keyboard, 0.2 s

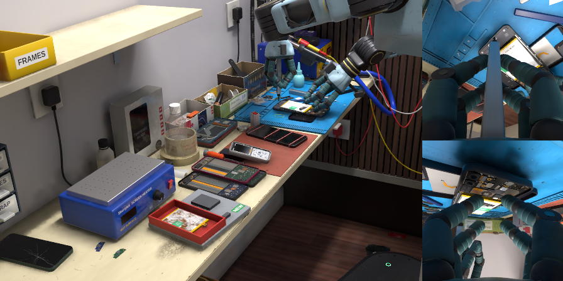R 273 601 1542, -71 70 6, -7 1 -100, 20, tips 19 -18 131, 19 18 131, -19 18 131, -19 -18 131. L 183 558 1598, 1 98 -20, 98 3 19, 7, tips 19 13 131, 19 -10 131, -19 -4 129, -19 6 130. Base. Camera 645, -2 42 91, 100 5 0

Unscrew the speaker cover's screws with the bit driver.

R> z5 L> a7 f1 w2 e25 x7
